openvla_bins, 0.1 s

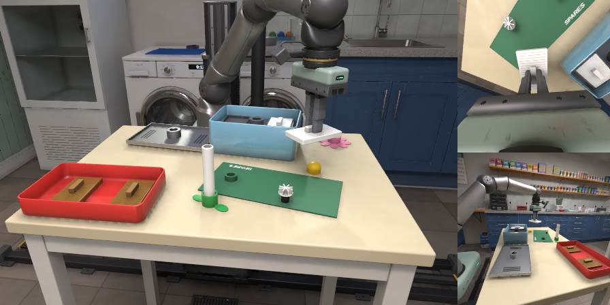R 174 -56 682, 1 91 41, -45 -36 82, 11. Camera 360, -1 -91 -41

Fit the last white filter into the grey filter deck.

117 120 139 129 116 123 0
